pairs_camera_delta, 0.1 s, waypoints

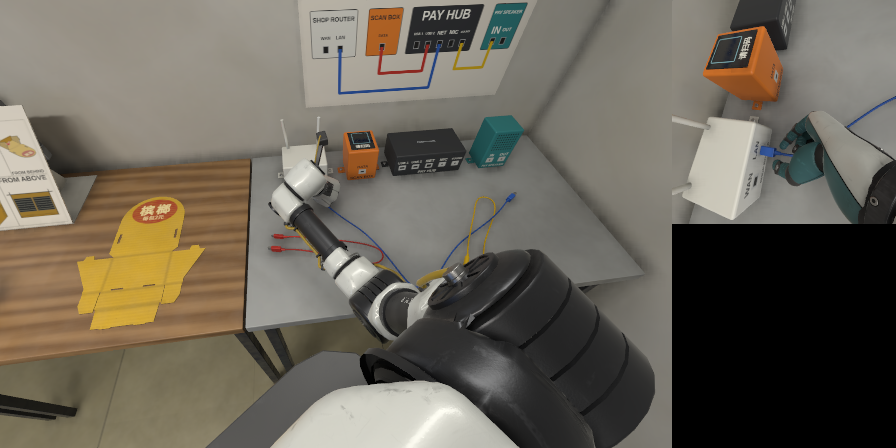R -60 -115 872, -46 -14 88, 84 24 48, 9, tips 14 30 124, 15 64 125, 6 44 74, -10 40 66, -22 40 57. Base. Head -43 52. Camera 662, 1 -61 -79

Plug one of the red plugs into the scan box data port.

position x=+5 y=+5 z=-10 rotation rx=+0.0 ry=-0.1 rz=+0.0 grip=-1 thumb thumb_x=+0 thumb_y=+0 thumb_z=+0 index index_x=+0 index_y=-1 index_z=+0 middle middle_x=+0 middle_y=+0 middle_z=+0 ring ring_x=+0 ring_y=+0 ring_z=+0 little little_x=+0 little_y=+0 little_z=+0 | base forward=+0 left=+0 turn_left=+0.0
